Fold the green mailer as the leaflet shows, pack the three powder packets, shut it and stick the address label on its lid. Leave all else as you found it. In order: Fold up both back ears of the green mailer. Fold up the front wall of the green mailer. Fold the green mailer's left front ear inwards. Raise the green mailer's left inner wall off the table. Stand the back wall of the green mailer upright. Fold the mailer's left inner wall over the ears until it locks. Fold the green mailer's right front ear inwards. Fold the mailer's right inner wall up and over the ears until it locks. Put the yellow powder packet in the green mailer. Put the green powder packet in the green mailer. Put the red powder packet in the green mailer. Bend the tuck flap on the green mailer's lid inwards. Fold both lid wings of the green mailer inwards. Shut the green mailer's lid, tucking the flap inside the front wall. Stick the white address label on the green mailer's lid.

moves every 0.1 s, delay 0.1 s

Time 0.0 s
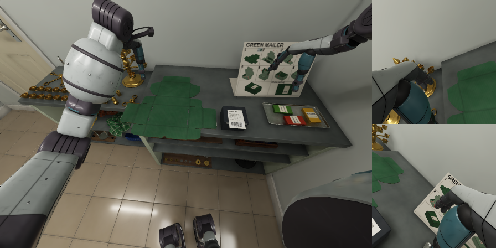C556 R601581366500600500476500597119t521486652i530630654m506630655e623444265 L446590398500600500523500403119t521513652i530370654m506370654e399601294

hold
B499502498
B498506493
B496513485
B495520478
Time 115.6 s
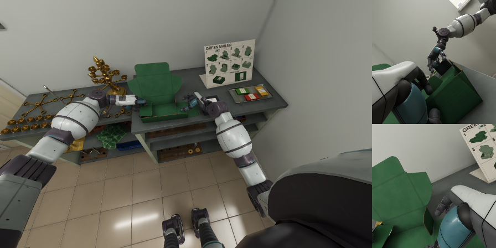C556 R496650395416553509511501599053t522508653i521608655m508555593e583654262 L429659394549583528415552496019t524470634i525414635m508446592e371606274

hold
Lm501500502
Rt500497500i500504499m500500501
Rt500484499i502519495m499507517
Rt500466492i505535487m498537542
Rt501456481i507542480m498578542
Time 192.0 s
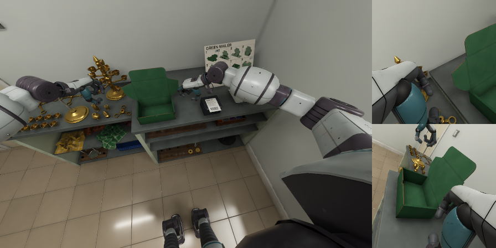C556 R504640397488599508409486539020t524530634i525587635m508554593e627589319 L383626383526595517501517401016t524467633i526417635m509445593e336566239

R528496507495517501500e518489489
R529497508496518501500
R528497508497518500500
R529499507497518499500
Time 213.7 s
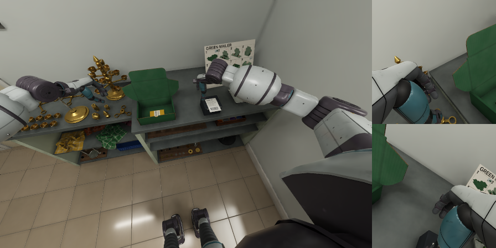C556 R527640409500600500484500599081t521507653i530609654m506609654e628588318 L383626383526595517501517401026t522465653i530419655m506419655e336566239

R547502518500501500500e521487486
R547502519e518487487
R546504519500501500500e516488489
R546505519
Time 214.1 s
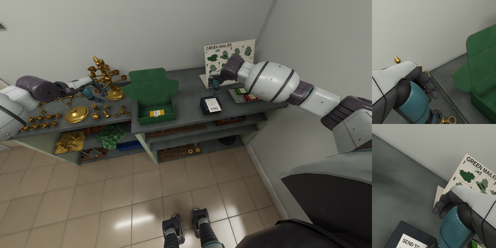C556 R547640416500600500485500599081t521507653i530609654m506609654e637582313 L383626383526595517501517401026t522465653i530419655m506419655e336566239

R545507518
R545507519500501500500
R545509519
R544511519
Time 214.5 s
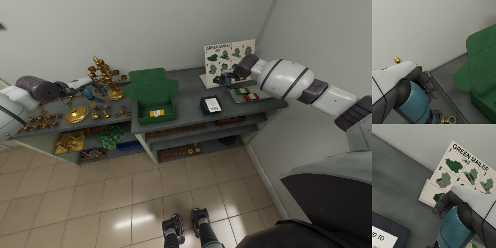C556 R567643425500600500486500599081t521507653i530609654m506609654e642578308 L383625383526595517501517401026t522465653i530419655m506419655e336566239

R544512520501501500500
R544513520e502496499
R544513520
R544512520
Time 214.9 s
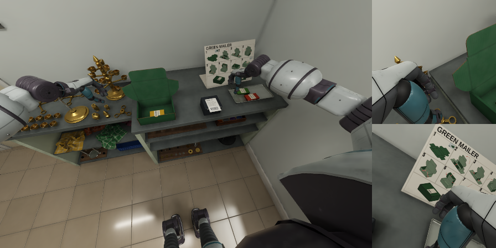C556 R586648433500600499487500599081t521507653i530609654m506609654e644577307 L383626383526595517501517401026t522465653i530419655m506419655e336566239

R543514520500501500500
R542513520
R536511517
R528509512501501499500
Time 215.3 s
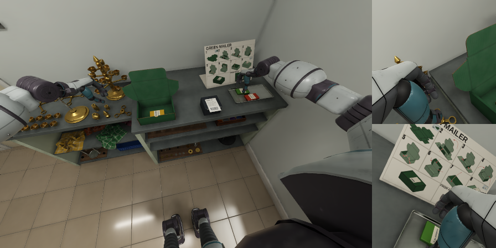C556 R605654442499600499487501599081t521507653i530609654m506609654e642578309 L383626383526595517501517401026t522465653i530419655m506419655e336567239

R515504506
R505500502
hold
hold
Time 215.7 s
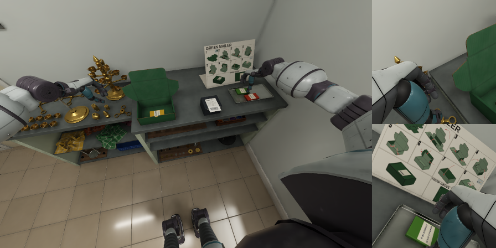C556 R613656445500600500488500599081t521507653i530609654m506609654e640579310 L383626383526595517501517401026t522465653i530419655m506419655e336566239

R493508500500499500500t500504500i500497500m500498500
R487516500500498500500t500507500i500494500m500495500
R486519500i500494500e494506504
R490516500500499500500t500501500i500499500m500500501
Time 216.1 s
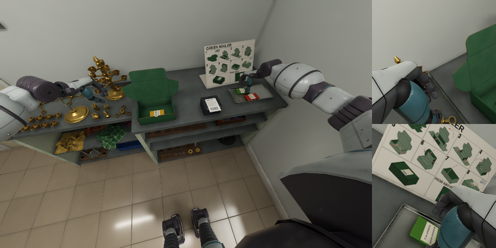C556 R610659445500600500487500599076t522510653i530606654m506607654e639581311 L383626383526595517501517401026t522465653i530419655m506419655e336567239

R496515500t500504500i500497500m500499500
R500515499t500501500i500499500
R501510497t500502500i500498500
R501504495t500499500m500498500
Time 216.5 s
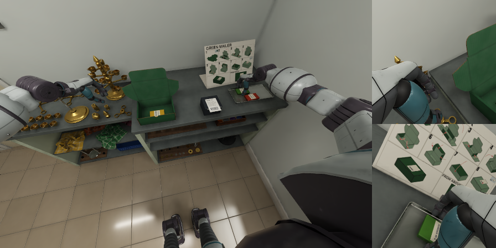C556 R608666445500600500486500599068t522515653i530602654m506604654e637583312 L383626383526595517501517401026t522465653i530419655m506419655e336566239

R501505495
R501506497
hold
hold
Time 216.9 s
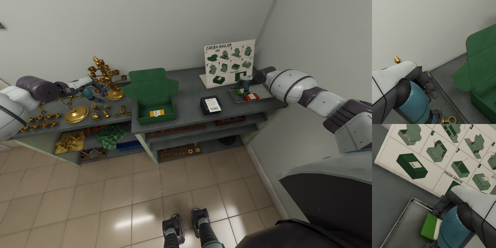C556 R608668444500600500486500599068t522514653i530602654m506602654e638584311 L383626383526595517501517401026t522465653i530419655m506419655e336566239

Ri500501500
Rt500504500i500496500m500497500
Rt500507500i500493500m500493500
Rt500510500i500489500m500490500
Rt500504500i500495500m500495500
